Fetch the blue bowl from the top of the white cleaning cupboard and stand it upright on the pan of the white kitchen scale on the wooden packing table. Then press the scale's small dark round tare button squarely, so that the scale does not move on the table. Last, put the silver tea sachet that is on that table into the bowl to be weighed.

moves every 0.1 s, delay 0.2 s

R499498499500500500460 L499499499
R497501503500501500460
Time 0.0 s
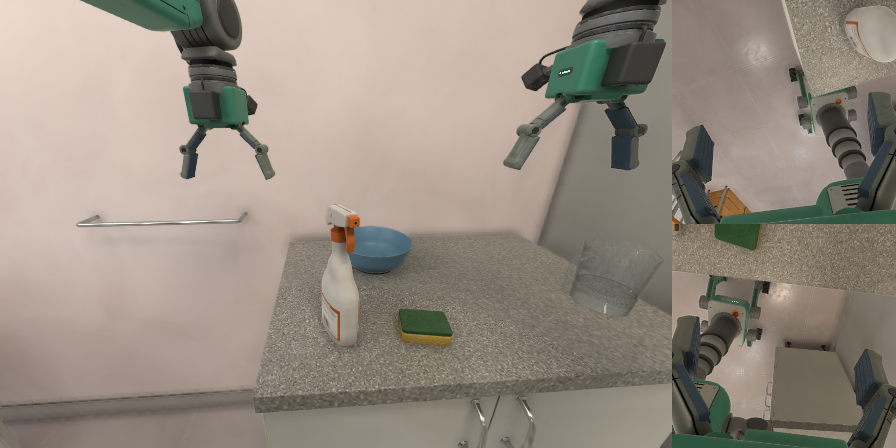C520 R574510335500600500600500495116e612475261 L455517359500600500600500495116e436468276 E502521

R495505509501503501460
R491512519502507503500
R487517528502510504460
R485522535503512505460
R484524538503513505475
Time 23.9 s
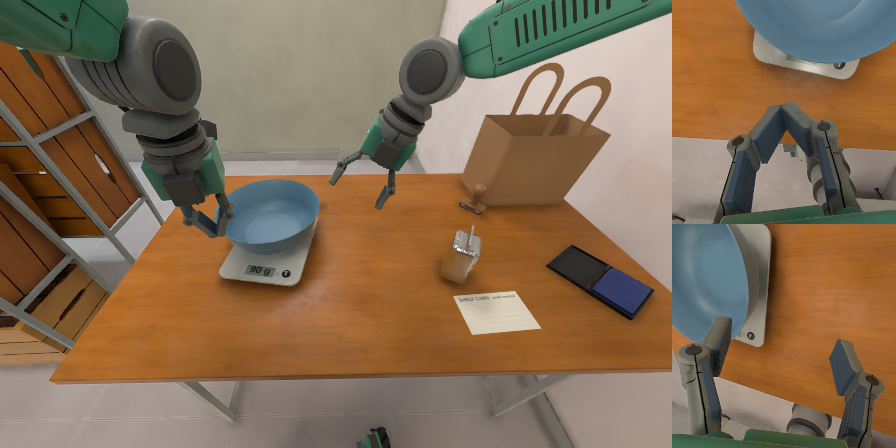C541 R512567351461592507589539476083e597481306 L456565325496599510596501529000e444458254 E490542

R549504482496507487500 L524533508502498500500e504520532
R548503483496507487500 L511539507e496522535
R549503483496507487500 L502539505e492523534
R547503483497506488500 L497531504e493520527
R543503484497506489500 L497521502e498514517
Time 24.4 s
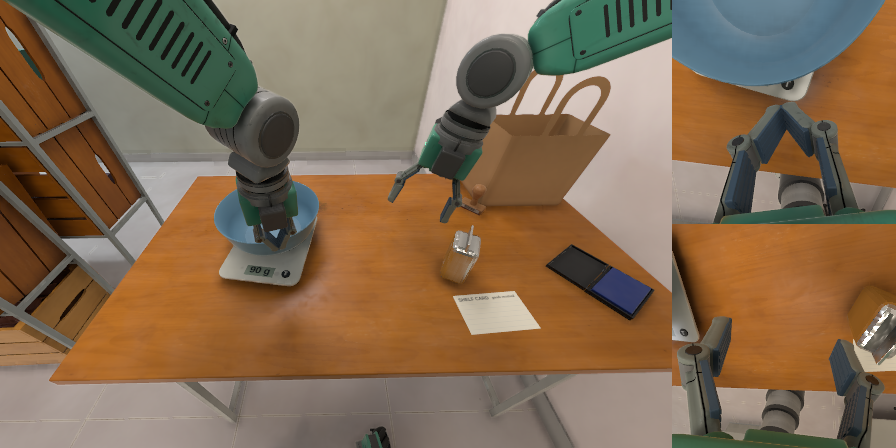C541 R539569343483598504591518462083e605474294 L474580329494599515594501535000e448467267 E490542

R534502487497505491500 L498510500e501508509
R522500492498503494500 Le501503504
R511500496
hold
hold
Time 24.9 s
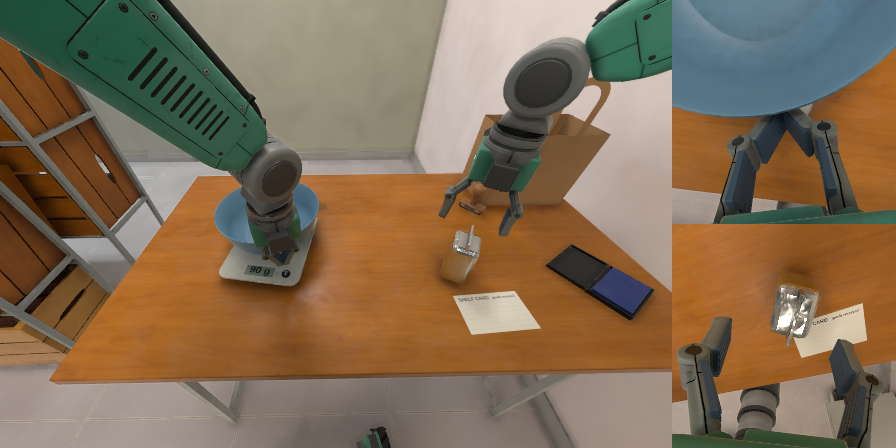C541 R559571336499600500588501453083e611470286 L473590331494599515594500535000e447472275 E490542

R499498499500500499500
hold
hold
R498498499
L498499499
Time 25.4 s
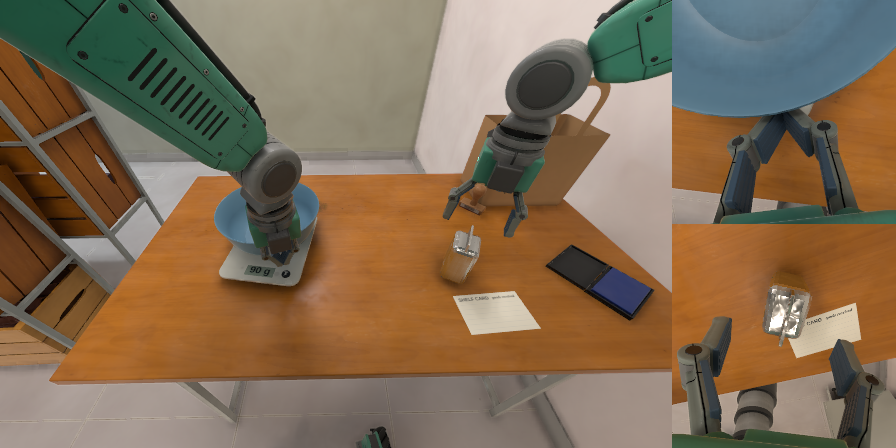C541 R560571336500600500588500453083e610470286 L473590331494599515594500535000e447472275 E490542

hold
R499499498
L500498499
hold
R500502499 L499503500
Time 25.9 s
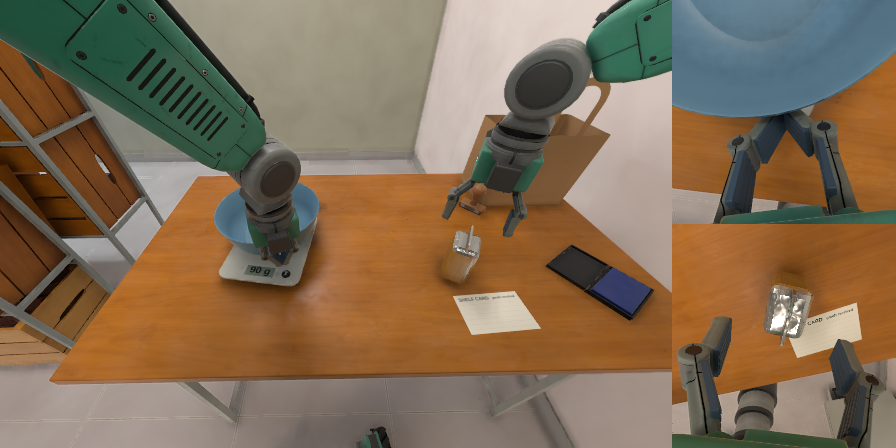C541 R560571336500600500588500453083e610470286 L473590331494599515594500534000e447472275 E490542

R500510500 L499510501500500499500e497510511
R500518500500499500500 L499516502e496514515
R500525500 L499517503e498514514
R501528499501499500500 L499513502e498512512
R500529499 L499509500e497510510
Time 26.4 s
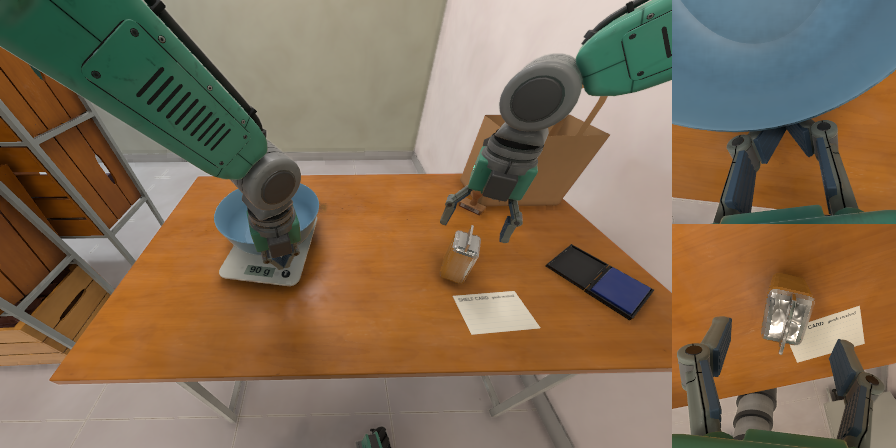C541 R560577336500600500589500454083e608472290 L473596332495599514594500535000e446477280 E490542

R499525498 L499507499e499508508
R499520498 L499507499
R500512499 L499505499
R500505499
hold
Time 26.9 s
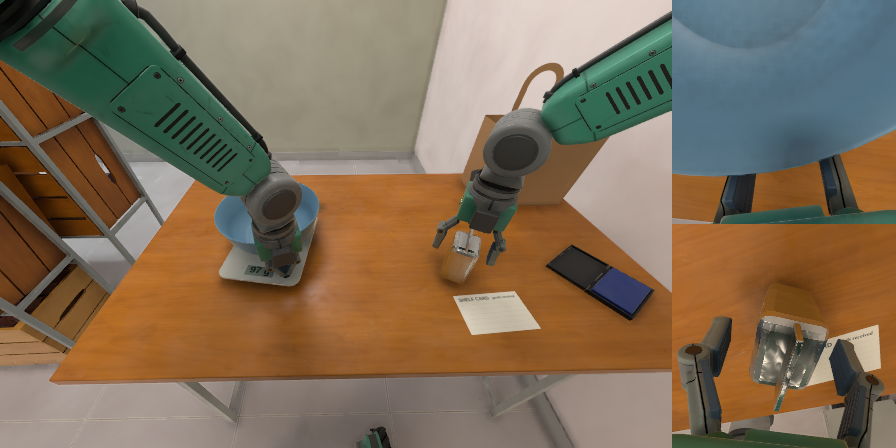C541 R560591336500600500589500455083e604475297 L473600333495599515594500534000e445479282 E490542

R499498500
hold
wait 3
R499499500
hold
hold
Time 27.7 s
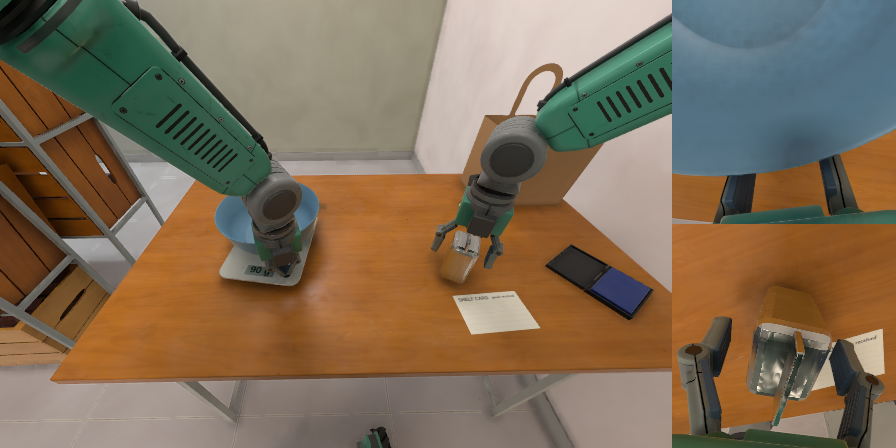C541 R560593336500600500589500455083e604476298 L473600333495599515594500534000e445479283 E490542

hold
R499498499500500500460 L499495499
R499498500500500500460 L499485499
R499498499500500500460 L500471497
L501460494
R500498498500500500460 L502452491
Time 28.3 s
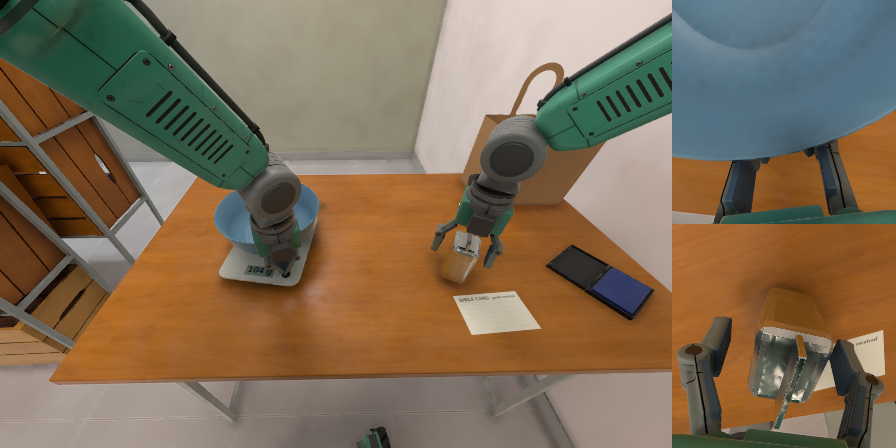C541 R560592336500600500589500455080e604476297 L473596332495599515594500535000e444478281 E490542

L500449490e481478478
L490453489e474480479
L476460489
L460474490
R499497499 L450487491
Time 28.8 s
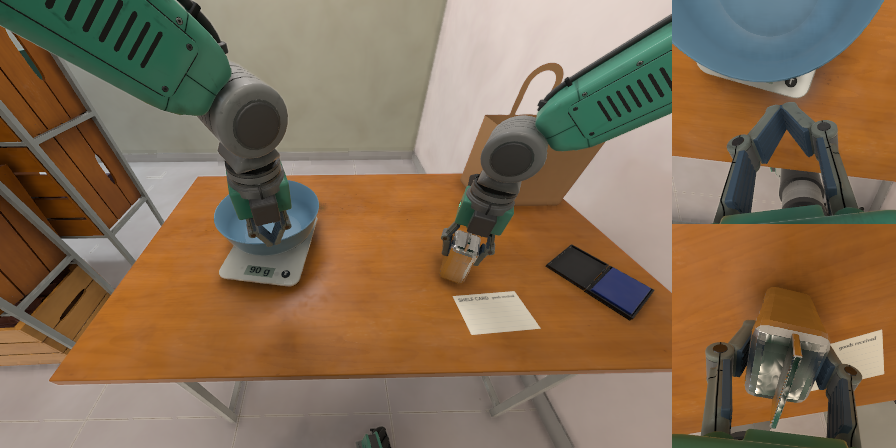C541 R560593336500600500589500455037e604476298 L471572328495599515594499534000e434465269 E490542

R499490499 L447493492
R499480499 L447493493e462498487
R499466499 L447493492e461500486
R498455499 L447493491e463501484
R496449499 L449494491e466502484
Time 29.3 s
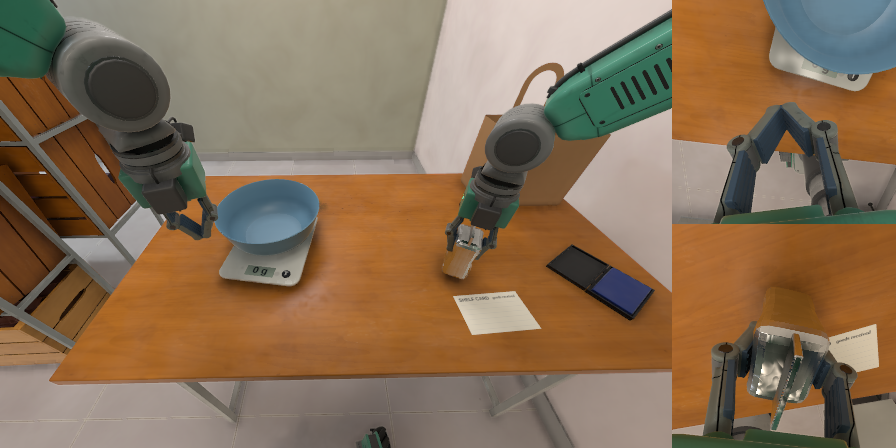C541 R560587336500600500589500455033e605474295 L444565324496599515594499534000e414459258 E490542

R491449501 L453494493
R479456505500497499500 L464495495
R466465508500493499500e480494507 L476496497
R456478510500491500500e472498518 L488498498
R451490511500491500500e465501524
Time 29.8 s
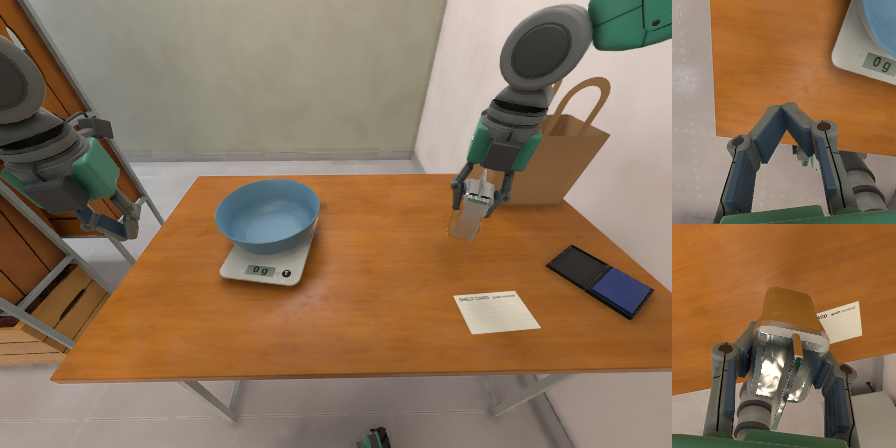C541 R554562338500600501591500458033e608468285 L421563321496599515594499534000e396460249 E490542

R449497512500491500500
R449499512500491501500
R449499512500491501500
R449499512500491501500e460511523
R449499512501491501500e461513522
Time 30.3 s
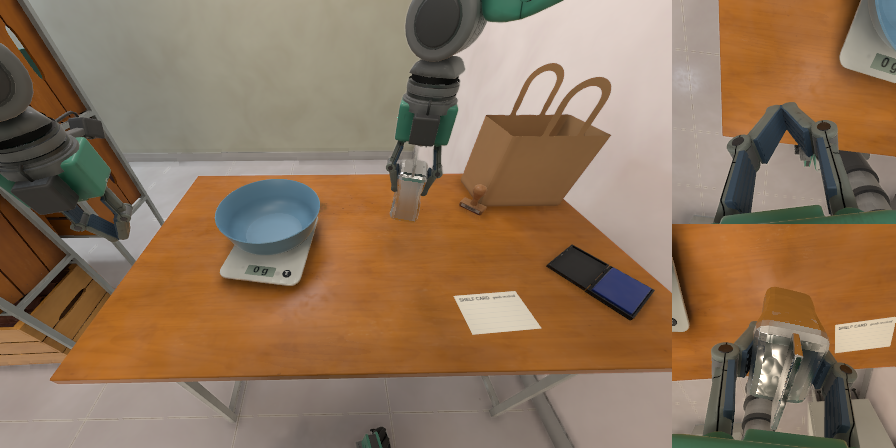C541 R527558344501600500596499474033e590468295 L419563321495599515594500534000e396460248 E490542

R450499512501491500500e460515519
R449499511501491500500
R449499511500490501500
R450498512500490501500
R451498512501491501500
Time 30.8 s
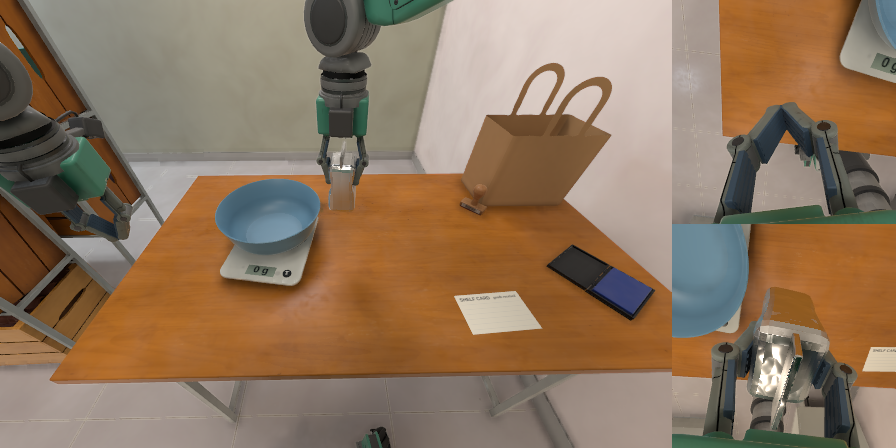C541 R496558352501600500600499493033e563476307 L419563320495599515594500534000e396460248 E490542

R450499512501491501500e456528511
R451501512501491501500e455532510
R456510511501492501500e456535508
R464519509501493500500e461536506
R478530505501496500500
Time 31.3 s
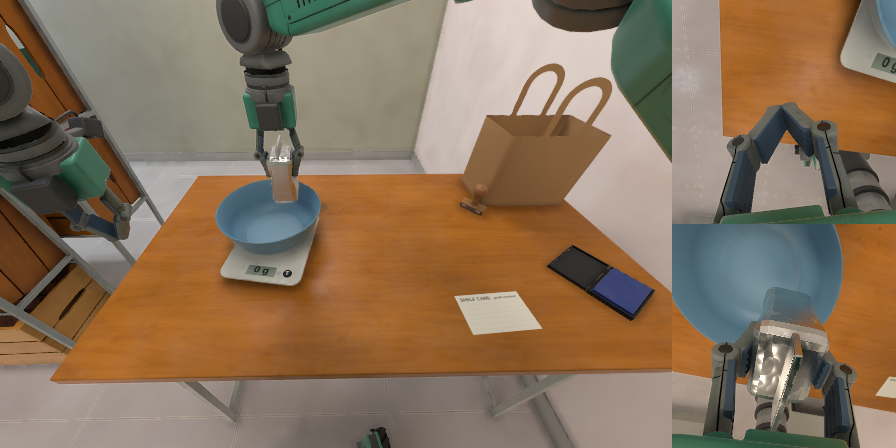C541 R472559358500600500600500509033e543488311 L420563320495599515594499535000e396460247 E490542

R492535502
R500530500
R503521499
R503510499
hold
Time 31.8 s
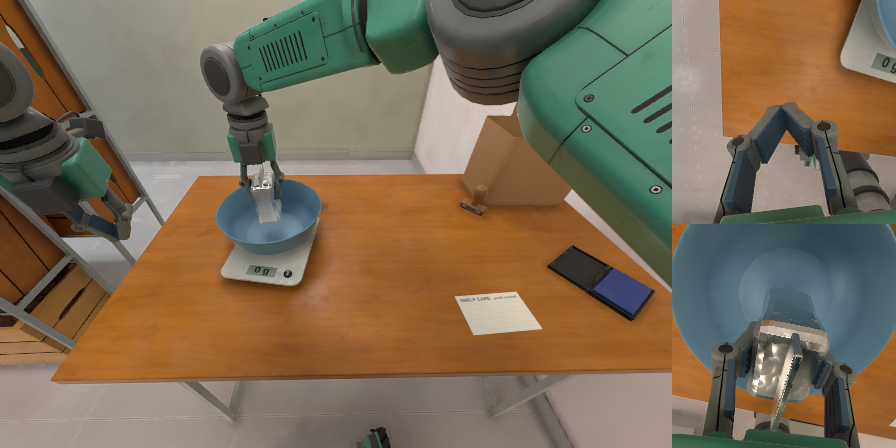C541 R463575360501600500599499514033e532501313 L420563320495599515594499534000e397460248 E490542

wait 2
R501498499
hold
L502498499
hold
L502498500
hold
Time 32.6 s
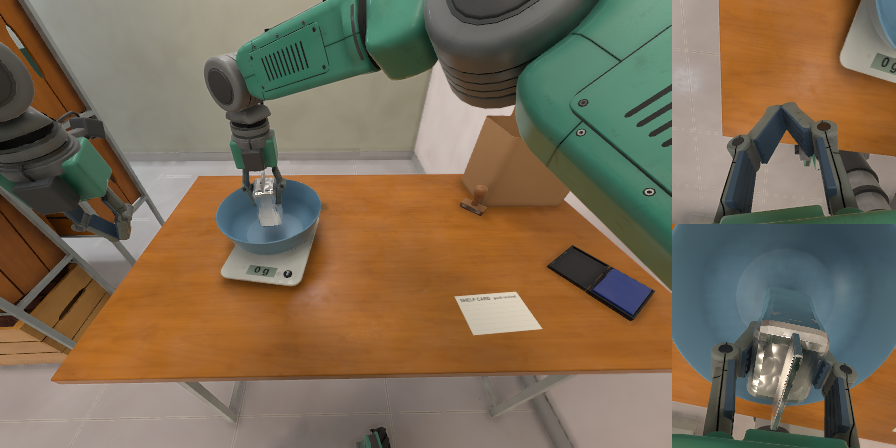C541 R463577361500600500599500513033e532502314 L420563320495599515594499534000e397460248 E490542

hold
R502505499 L501499499500500500540
R503512499 L501499498500500500540
R503514499 L501498499500500500540
R502513499 L501498499500500500540
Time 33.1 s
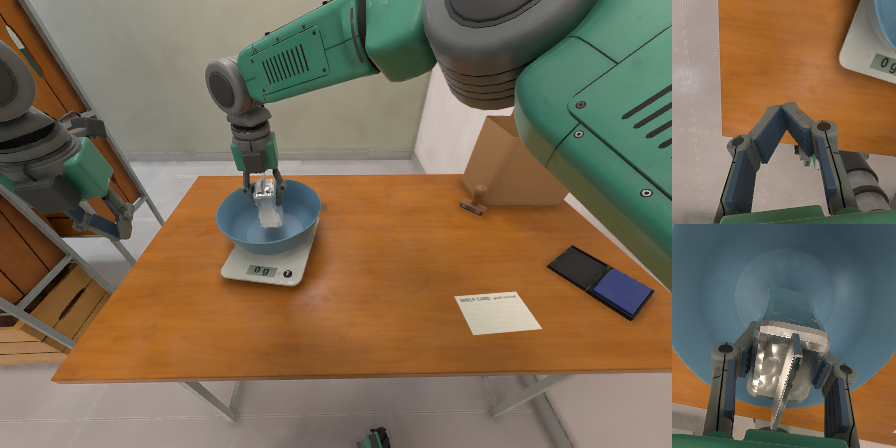C541 R463579361500600500599499513033e532502314 L420563321495599515594499534000e397460248 E490542

R502511498 L502498499500500500540
R501508498 L502498499500500500540
R501503499 L501498499500500500535
hold
hold
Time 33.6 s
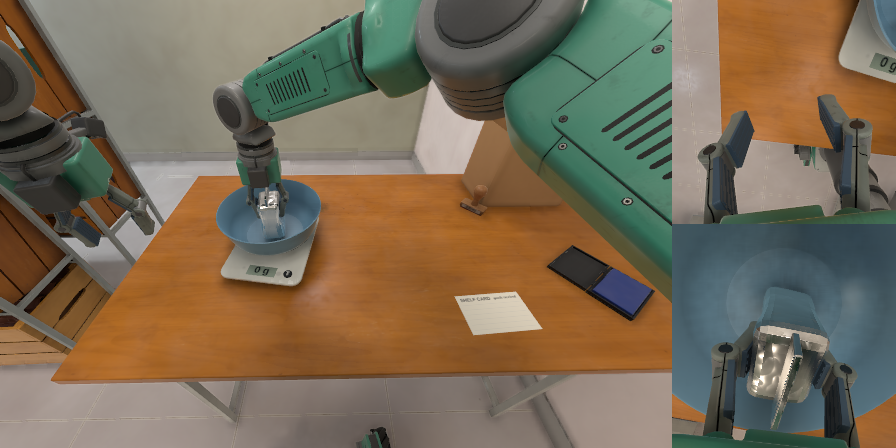C541 R464586360500600500599500514033e531505315 L420563320496599514594499534070e397460248 E490542

hold
hold
R502498499
R503498498
R504498498
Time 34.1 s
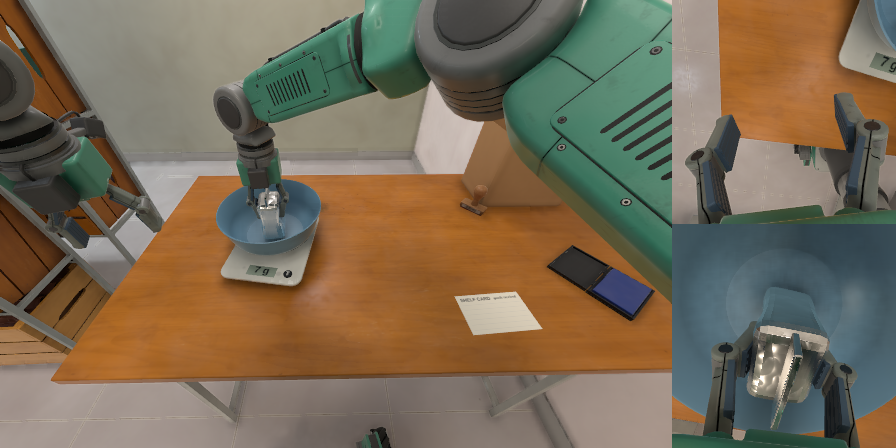C541 R464586360500600500599500513033e531505315 L420563320496599514594499534080e397460248 E490542

hold
hold
hold
R501498499500499500540
hold
hold
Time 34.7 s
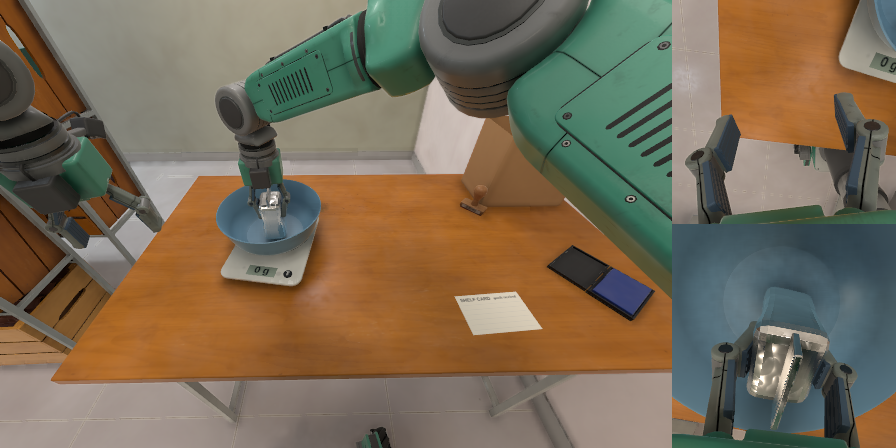C541 R464586360500600500599499514033e532504315 L420563320496599514594499534080e397460248 E490542

hold
hold
hold
R501499499
hold
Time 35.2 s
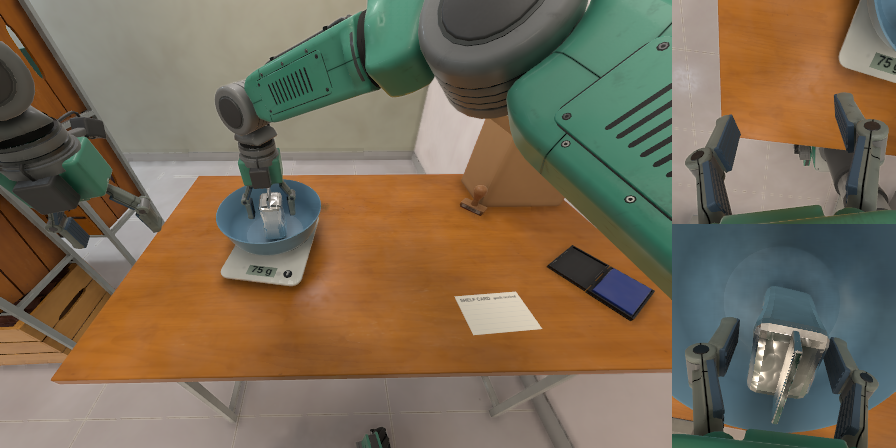C541 R464586360500600500599499514073e532504315 L420563320496599514594499534080e397460248 E490542

R501495499
R501487499e502501501
R501475499
R501462499
R502452498
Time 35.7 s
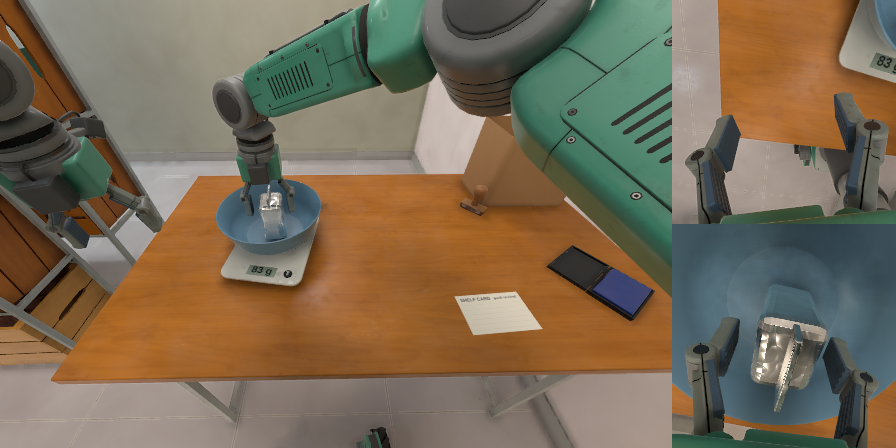C541 R464581360500600500599500514073e533503315 L420563320496599514594499534080e397460248 E490542

R509449496
R521456494
R537470490e535473498
R548482488
R550489487
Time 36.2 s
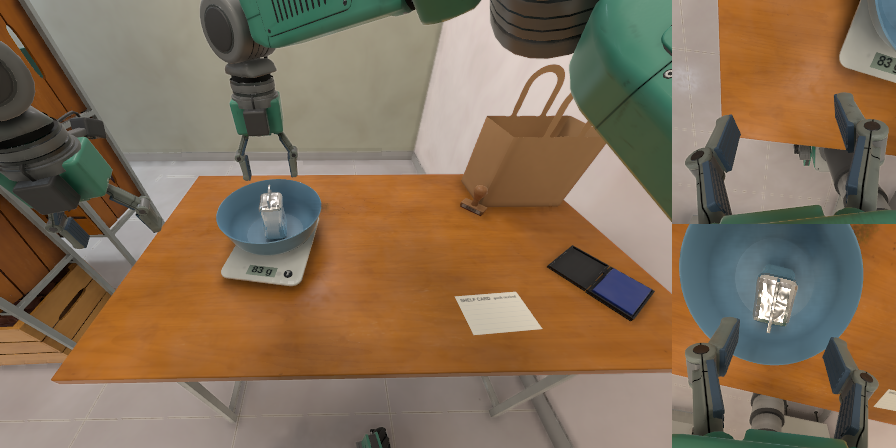C541 R473558358500600501599499514073e543488311 L420563320496599514594499534080e397460248 E490542

R544492488
R532494491
R520496494
R509498497
R503498499
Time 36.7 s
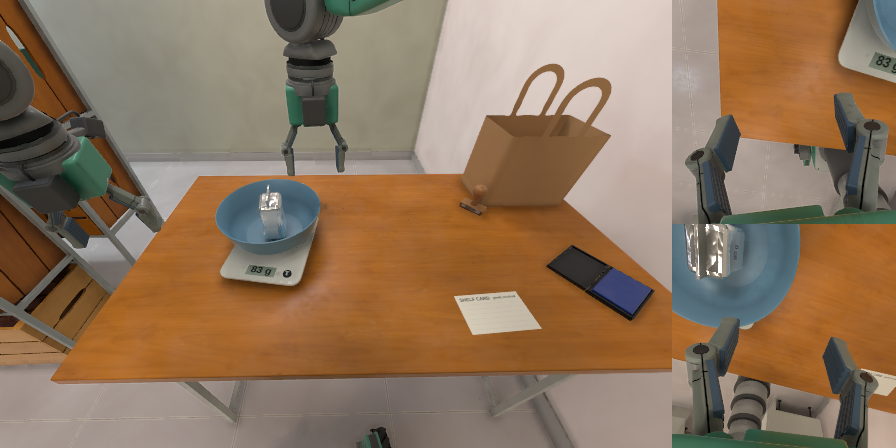C541 R491555353500600501599500514073e559478308 L420563320496599514594499534080e396460248 E490542

hold
R501499499
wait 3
R501500499
hold
hold
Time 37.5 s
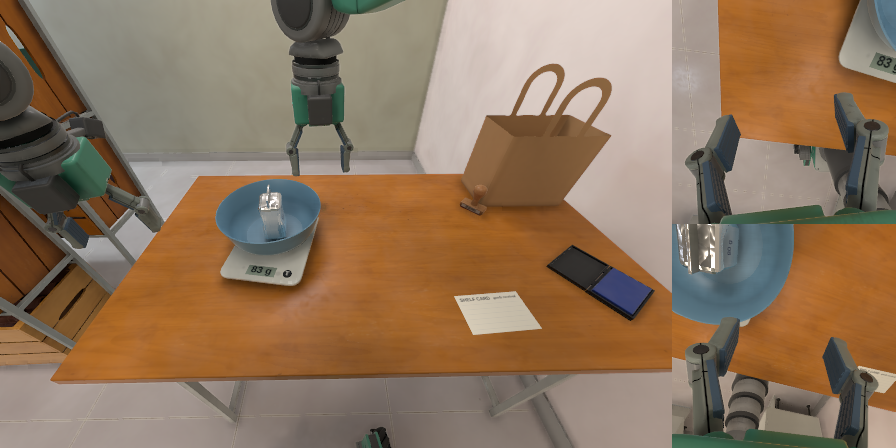C541 R492555353501600500599499514073e561477307 L420563320496599514594499534080e396460248 E490542

hold
hold
hold
hold
hold
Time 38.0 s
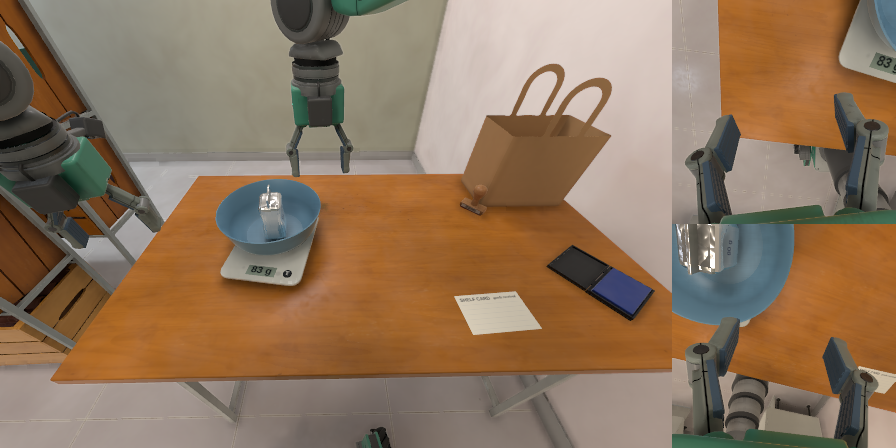C541 R492555353501600500599499514073e561477307 L420563320496599514594499534080e396460248 E490542

hold
hold
hold
hold
hold
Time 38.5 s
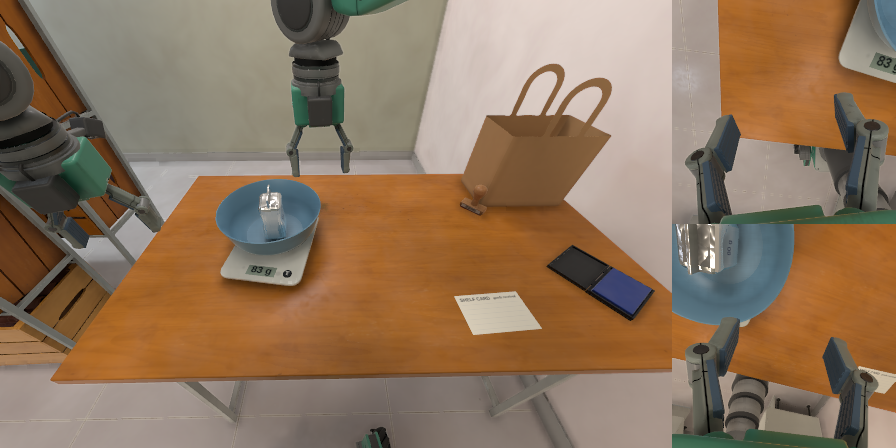C541 R492555353501600500599499514073e561477307 L420563320496599514594499534080e396460248 E490542

done
